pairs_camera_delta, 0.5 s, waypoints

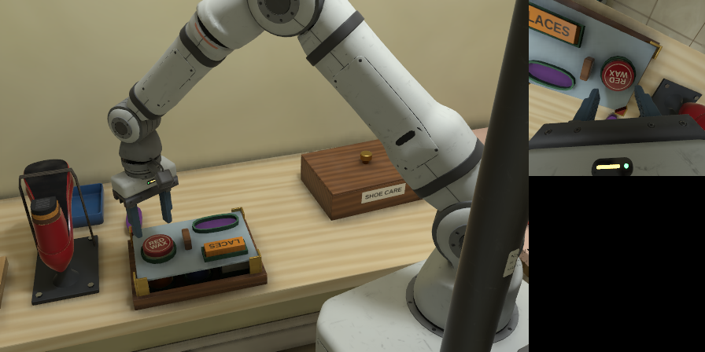R -215 90 1069, 3 84 54, -75 38 -55, 56. Base. Camera 769, -2 -84 -54

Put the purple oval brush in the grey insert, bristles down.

position x=-61 y=-52 z=+104 rotation rx=+0.8 ry=+20.5 rz=+13.2
